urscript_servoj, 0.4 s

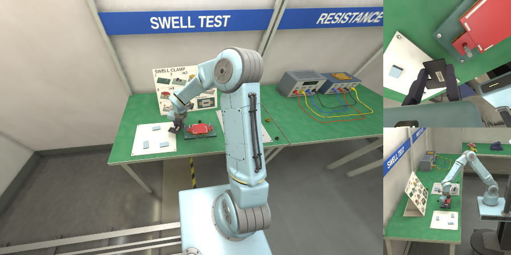R joints 0 34 27 109 -36 48 -121, 510 165 69, 0 0 -100, -50 -87 0, 38. Torso joints 458. Base. Head -8 50. Camera 17 175 636, 64 -9 -76, -13 -99 0
servoj([-0.0087, 0.5973, 0.4723, 1.9101, -0.6265, 0.8449, -2.1201])
rq_move(120)
set_torso([0.458])
set_base([0.000, 0.000, 0.0000])
set_head([-0.1337, 0.8677])

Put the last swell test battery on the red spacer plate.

servoj([0.0722, 0.4525, 0.3585, 2.0079, -0.4596, 0.8493, -1.7657])
rq_move(141)
